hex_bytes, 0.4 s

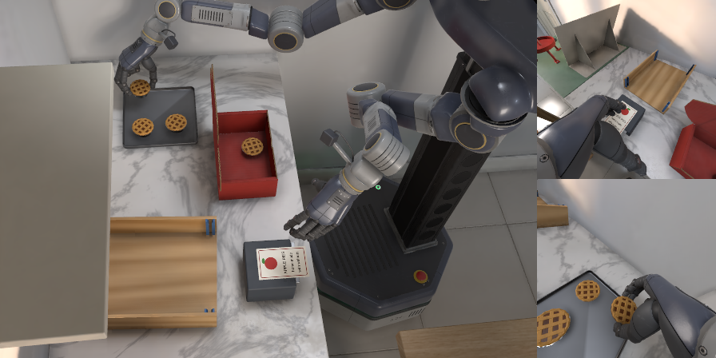R -269 1245 1079, 8 98 -19, -93 0 -37, 47, tips 15 16 124, 23 78 125, 6 78 125, -10 41 60, -21 41 54. L 141 1105 646, -34 84 41, 47 -23 85, 96, tips 15 12 123, 21 -106 124, 4 -106 125, -13 -107 122, -28 -104 102. Base. Camera 1321, 5 84 54, 100 -6 0

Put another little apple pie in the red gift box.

84D6C77FC800800800ABD80B81B7FE8077F07F9800800800800800800800800800800800800800800800000800800800800800800800800800800800800800800800800800800
